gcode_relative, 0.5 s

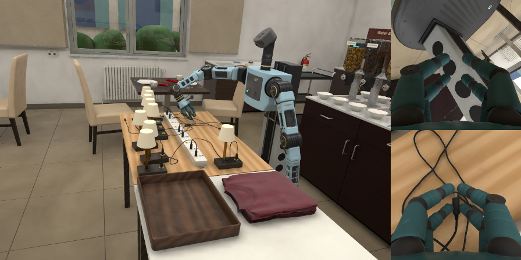R 427 -236 858, -53 34 -77, 54 84 0, 3, tips 19 -9 131, 19 10 131, -19 13 132, -19 -12 132. L -26 224 473, -10 -77 -63, 66 -53 53, 17, tips 19 17 131, 19 -17 131, -19 -16 131, -19 17 131. Base. Camera 966 1540 1465, -29 -89 -36, -96 28 7

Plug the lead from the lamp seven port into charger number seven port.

T1 G91 G1 X-0.3 Y-4.7 Z5.4 A-0.1 B-0.5 C-2.5 S3.1
T1 M100 (middle) 0.0 -2.5 -1.8
T1 M100 (ring) 0.0 3.3 -1.0
T2 G91 G1 X0.0 Y0.0 Z0.0 A0.0 B0.0 C0.0 S17.6
